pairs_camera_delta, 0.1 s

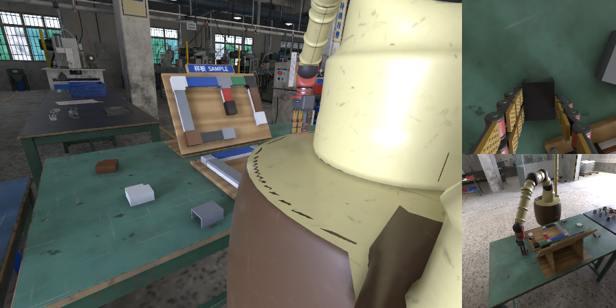R 296 -78 1002, -2 93 36, 23 35 -91, 41. Base. Camera 307, 2 -93 -36

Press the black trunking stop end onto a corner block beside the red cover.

position x=+0 y=+0 z=+0 grip=-9 | base forward=+0 left=+0 turn_left=+0.0
